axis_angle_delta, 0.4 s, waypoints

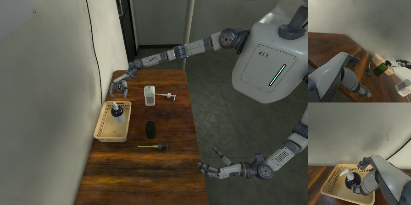R 487 -551 927, 59 48 -65, 64 -77 1, 55, tips 15 12 124, 24 82 125, 6 82 125, -10 40 66, -22 39 59. L 399 23 868, -5 -96 -27, -100 7 -4, 96, tips 15 11 123, 21 -104 125, 4 -105 125, -13 -105 121, -27 -100 104. Camera 747 58 1592, -43 -48 -76, -72 69 -3

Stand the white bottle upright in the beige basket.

right position: -2.9 6.2 3.0; rotation: 0.49 0.48 0.73 0.7; gripper: 5.6; thumb: 0.0 0.0 0.0; index: 0.0 0.1 0.0; middle: 0.1 0.0 0.0; ring: 0.0 0.0 -0.1; little: 0.0 0.0 0.0
left position: 0.0 0.0 0.0; thumb: 0.1 -0.1 0.0; index: 0.0 -0.1 -0.1; middle: 0.0 0.0 0.0; ring: 0.0 0.0 0.0; little: -0.1 -0.3 -0.2
